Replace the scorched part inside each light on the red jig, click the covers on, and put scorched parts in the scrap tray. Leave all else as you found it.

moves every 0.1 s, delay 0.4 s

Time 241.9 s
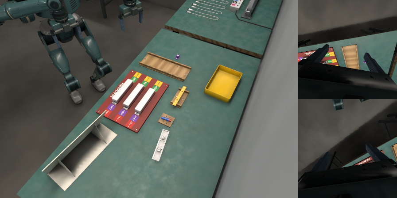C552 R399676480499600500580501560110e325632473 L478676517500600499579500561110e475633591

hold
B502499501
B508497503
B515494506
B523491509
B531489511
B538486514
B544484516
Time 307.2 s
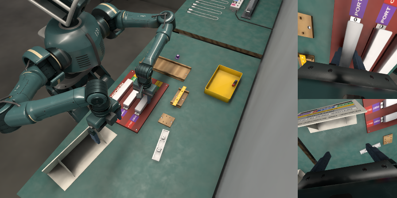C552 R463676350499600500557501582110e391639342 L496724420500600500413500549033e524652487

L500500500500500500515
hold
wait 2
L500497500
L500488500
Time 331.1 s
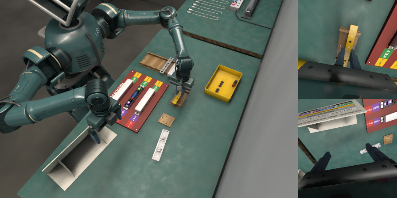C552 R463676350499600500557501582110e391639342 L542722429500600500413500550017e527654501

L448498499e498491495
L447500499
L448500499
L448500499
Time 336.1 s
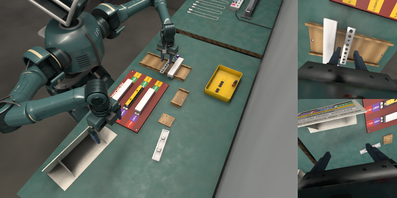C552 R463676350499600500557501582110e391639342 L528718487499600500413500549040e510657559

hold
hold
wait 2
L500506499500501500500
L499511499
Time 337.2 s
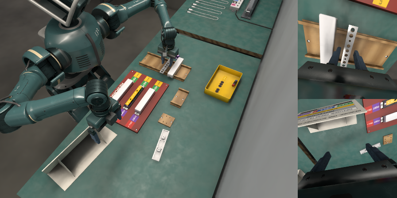C552 R463676350499600500557501582110e391639343 L528724487500600500413500550040e510658559

hold
L500500500500500500478
hold
hold
hold
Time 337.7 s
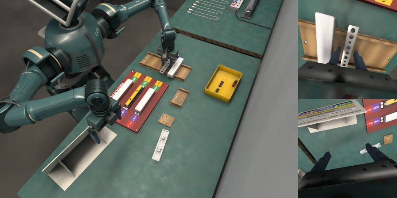C552 R463676350499600500557501582110e391639343 L528726488500600500413500550040e510659559

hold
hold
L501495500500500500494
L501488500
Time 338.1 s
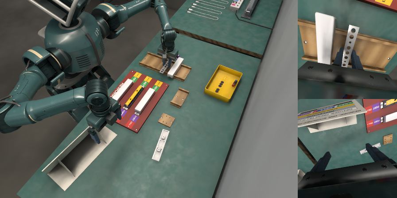C552 R463676350499600500557501582110e391639343 L528726488500600500413500550024e510659559

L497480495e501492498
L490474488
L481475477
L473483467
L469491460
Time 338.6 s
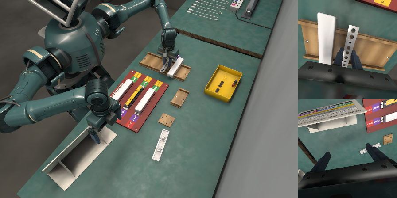C552 R463676350499600500557501582110e391639343 L529724488500600500413500550024e510659559

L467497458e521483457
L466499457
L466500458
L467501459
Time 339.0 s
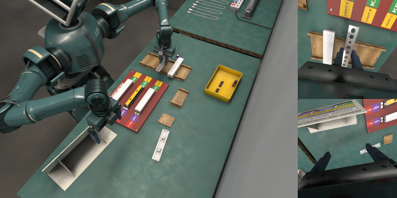C552 R463676350499600500557501582110e391639342 L521714478500600500413500550024e515653552

L467500458
L467500458e505492444
L467500458e500492443
L468503459e496495445
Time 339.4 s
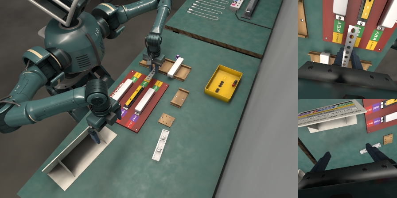C552 R463676350499600500557501582110e391639343 L506713460500600501413500550024e523647532

L469508461
L476511470
L486513483
L495512493
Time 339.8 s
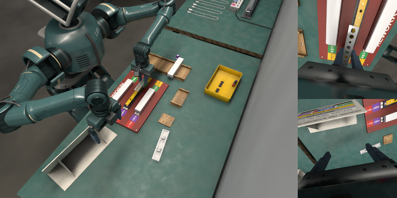C552 R463676350499600500557501582110e391639342 L492714442500600501413500549024e526644506

L499506498
hold
hold
hold
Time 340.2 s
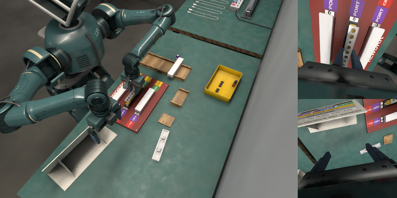C552 R463676350499600500557501582110e391639343 L482717429500600501413500550024e523645488

hold
L501500501
hold
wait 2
L500502500500499500500
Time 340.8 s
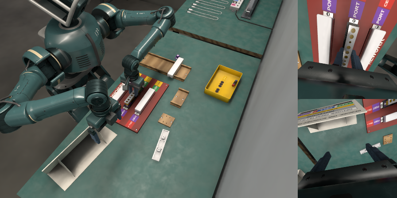C552 R463676350499600500557501582110e391639343 L481719428500600500413500550024e523646488

L500503500
L500504500500499500500
L500505500
L500506500
L500506500
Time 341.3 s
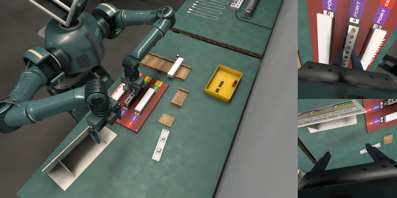C552 R463676350499600500557501582110e391639343 L481720428500600500413500549024e523646488

hold
hold
L500501500500500500524
hold
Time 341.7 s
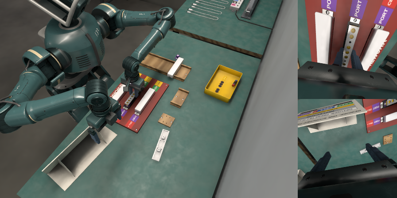C552 R463676350499600500557501582110e391639343 L481722428500600500412500548024e523647487

hold
hold
L500500500
hold
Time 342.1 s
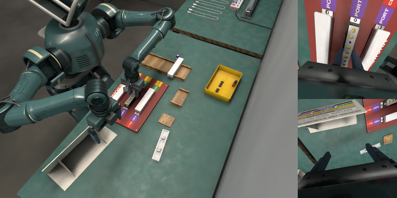C552 R463676350499600500557501582110e391639343 L481722428500600500412500548026e523648487

L500499500
L500492500
L502484501
L510481509
L520482518
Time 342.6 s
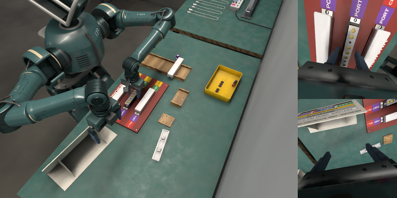C552 R463676350499600500557501582110e391639343 L481723428500600500412500548048e523648487

L530487526
L537493532e506498550
L540498535e503501552
L540500536e500505552
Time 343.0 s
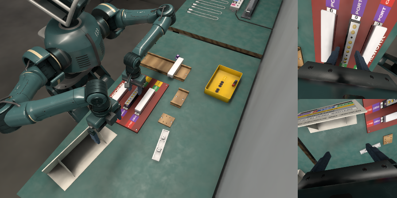C552 R463676350499600500557501582110e391639343 L484716431500600500412500548048e523645491

L541500536e496506550
L541500536
L541500536
L541500535
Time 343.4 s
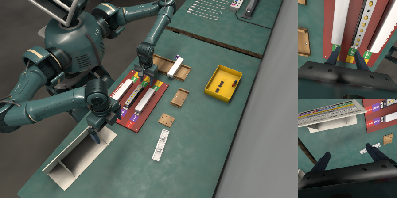C552 R463676350499600500557501582110e391639342 L500713445500600500412500548048e526644511

L540500535
L540501535
L539502534
L536504531500501499500e490505519
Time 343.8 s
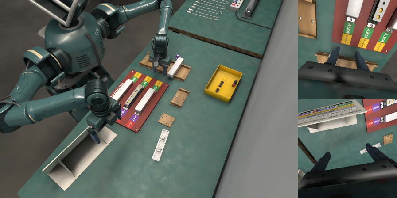C552 R463676350499600500557501582110e391639342 L518713461500600500412500548048e523648533

L526506522
L515508513
L507506506501500500500
hold
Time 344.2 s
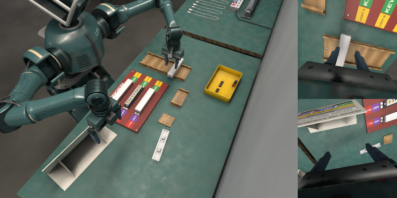C552 R463676350499600500557501582110e391639342 L535714476500600500412500548048e518653547

hold
hold
hold
hold
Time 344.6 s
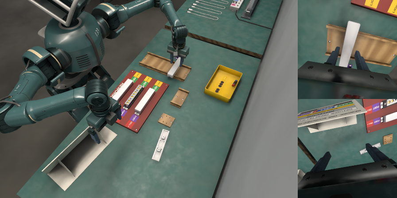C552 R463676350499600500557501582110e391639342 L541717481500600500413500549048e516654551

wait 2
L499507499
L499514499
L499517499
L500515500
L500508500
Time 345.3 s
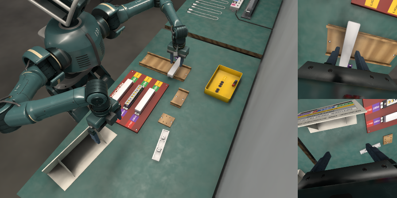C552 R463676350499600500557501582110e391639342 L541717481500600500413500549048e516654551

hold
L500500500
hold
hold
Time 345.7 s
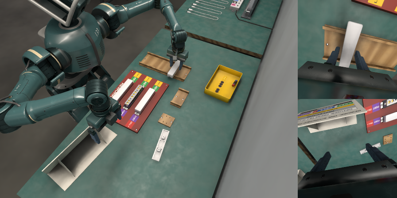C552 R463676350499600500557501582110e391639342 L541723480500600500413500549048e517656550

hold
L500500500500501500475
hold
hold
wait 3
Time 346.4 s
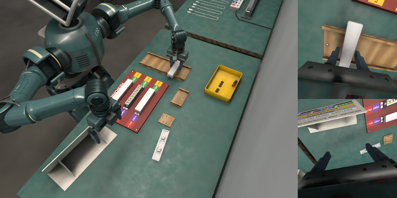C552 R463676350499600500557501582110e391639342 L541723480500600500413500550042e517656550

L500496500
L499488500
L494481495
L485479487
L475482477
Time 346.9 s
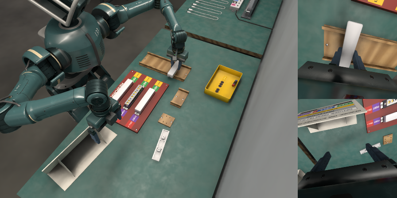C552 R463676350499600500557501582110e391639342 L541723480500600500413500550033e517656550

L466489470e510489478
L461495466e511486474
L459498465
L460500465
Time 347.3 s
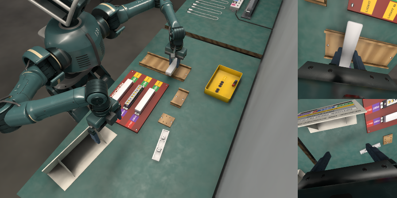C552 R463676350499600500557501582110e391639342 L536716476500600500413500550033e517654549

L460500464
L459500464
L459500465
L460500465499499500500e503490451
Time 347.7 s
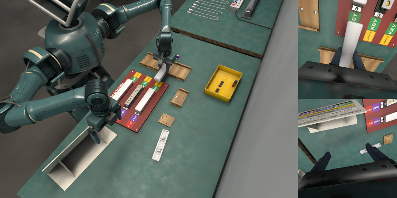C552 R463676350499600500557501582110e391639343 L520713462500600501413500550033e522649538

L460500464
L461501465
L463503467
L470505474
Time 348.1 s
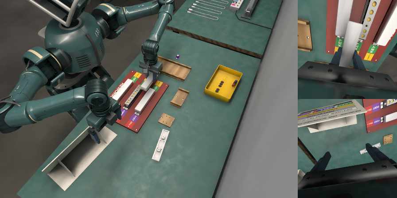C552 R463676350499600500557501582110e391639343 L502714446500600501413500550033e526646518

L480508483
L490507491
L496503496
hold
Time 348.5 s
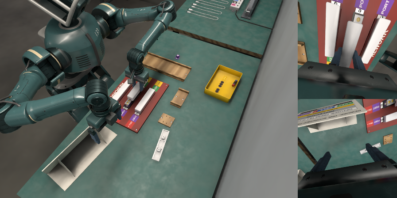C552 R463676350499600500557501582110e391639342 L485714432500600500413500549033e524644496

hold
hold
hold
L500504501
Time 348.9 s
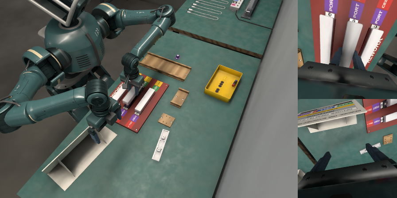C552 R463676350499600500557501582110e391639342 L481717428500600500413500549033e522645488

L501507501
L501510500
L500510500
L499510500
L500509500
L500507500
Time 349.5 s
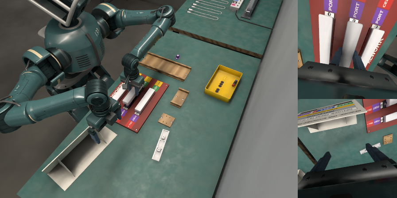C552 R463676350499600500557501582110e391639342 L481718428500600500413500549033e523646488

L500506500
L500507500
L500509500
L500512500e500503498
